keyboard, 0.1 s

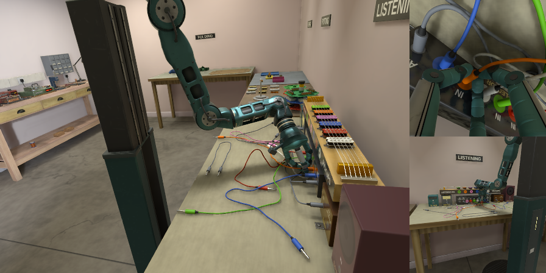R 314 463 751, 35 92 -15, 12 11 99, 7, tips 0 -17 153, 7 4 150, -9 5 150. Base. Camera 505, -4 38 92, 100 10 0

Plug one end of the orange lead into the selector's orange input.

> z7
